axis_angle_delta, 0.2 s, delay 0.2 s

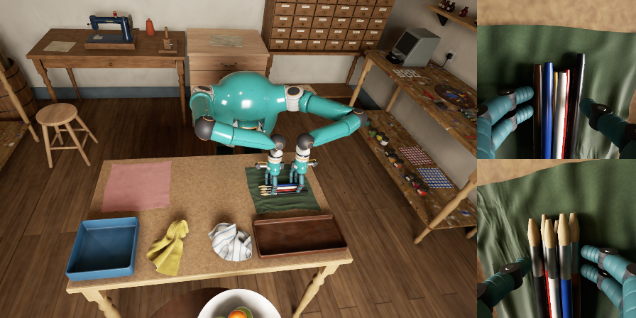R 477 62 26, 18 0 -98, -98 1 -18, 54, tips 0 -36 146, 12 35 147, -12 35 146. L 477 182 27, 17 -1 -98, 98 0 17, 51, tips 0 34 146, 12 -33 147, -12 -34 147. Base. Camera 1290 -266 1000, -71 14 -69, 13 99 7

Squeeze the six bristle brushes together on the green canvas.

right position: -0.3 0.0 0.2; rotation: -0.12 -0.99 0.00 3.9; gripper: 4.9; thumb: 0.0 0.5 0.0; index: 0.0 -0.4 0.0; middle: 0.0 -0.3 0.0
left position: -0.3 0.0 0.1; rotation: 0.00 -1.00 0.00 3.2; gripper: 4.5; thumb: 0.0 -0.5 -0.1; index: 0.0 0.3 -0.1; middle: 0.0 0.4 -0.1
